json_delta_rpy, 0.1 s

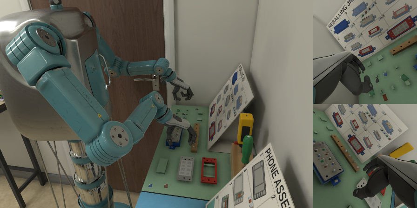R 421 -71 71, 0 0 -100, 100 3 0, 64, tips 15 7 124, 21 86 125, 4 86 125. L 480 271 87, 0 0 -100, -100 0 0, 11, tips 17 -29 106, 17 -65 108, 6 -44 74. Base. Camera 328 -820 624, 1 89 -45, 100 -4 -6

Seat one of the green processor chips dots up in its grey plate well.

{"right": {"position": {"x": -0.7, "y": -7.1, "z": -0.1}, "rotation": {"roll": -0.3, "pitch": 0.3, "yaw": 0.8}}, "left": {"position": {"x": -0.5, "y": 0.6, "z": -0.9}, "rotation": {"roll": 0.3, "pitch": -0.4, "yaw": 0.0}}}
